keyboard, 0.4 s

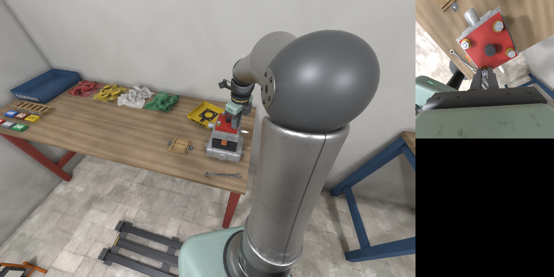R 115 460 487, 0 100 0, 67 0 74, 12. Head -10 48. Camera 680, 0 75 66, 100 0 0

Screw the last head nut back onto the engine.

> e23 z12
